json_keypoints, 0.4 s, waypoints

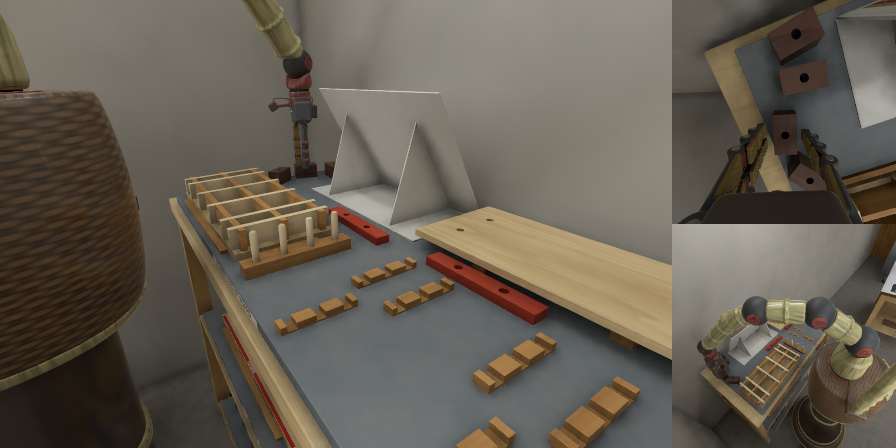R 751 191 70, 0 0 -100, -51 -86 0, 55. Base. Camera 40 -690 321, 64 67 -38, 71 -70 -3
{"arm": {"points": [751.3, 190.7, 189.7, 770.6, 223.2, 69.8, 731.9, 158.7, 69.7]}, "base": [0.0, 0.0, 0.000]}

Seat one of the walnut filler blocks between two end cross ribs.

{"arm": {"points": [751.5, 190.1, 188.8, 760.5, 205.4, 68.8, 742.4, 175.2, 68.8]}, "base": [0.0, 0.3, 0.000]}
